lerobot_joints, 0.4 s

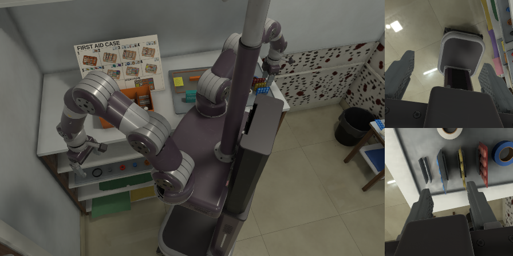R joints 110 53 23 63 1 42 -142, -109 -652 112, 2 1 -100, 52 -86 0, 50. L joints -1 23 20 108 0 29 1, 418 178 213, 0 0 -100, 0 -100 0, 94. Torso joints 816. Base. Camera -130 559 1168, 20 -57 -80, -93 -36 2
{"right_j1.pos": 110.3, "right_j2.pos": 53.5, "right_j3.pos": 22.6, "right_j4.pos": 62.7, "right_j5.pos": 1.0, "right_j6.pos": 41.8, "right_j7.pos": -142.2, "right_grip.pos": 53, "left_j1.pos": -1.4, "left_j2.pos": 23.5, "left_j3.pos": 20.0, "left_j4.pos": 107.6, "left_j5.pos": 0.0, "left_j6.pos": 29.0, "left_j7.pos": 1.3, "left_grip.pos": 100, "t1.pos": 815.7, "forward.pos": 0.0, "left.pos": 0.0, "turn_left.pos": 0.0}

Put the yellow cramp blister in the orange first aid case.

{"right_j1.pos": 110.6, "right_j2.pos": 54.1, "right_j3.pos": 22.4, "right_j4.pos": 62.1, "right_j5.pos": 0.6, "right_j6.pos": 41.7, "right_j7.pos": -142.2, "right_grip.pos": 53, "left_j1.pos": -1.4, "left_j2.pos": 23.5, "left_j3.pos": 20.0, "left_j4.pos": 107.7, "left_j5.pos": 0.0, "left_j6.pos": 28.9, "left_j7.pos": 1.4, "left_grip.pos": 100, "t1.pos": 815.7, "forward.pos": 0.1, "left.pos": 0.0, "turn_left.pos": 0.0}
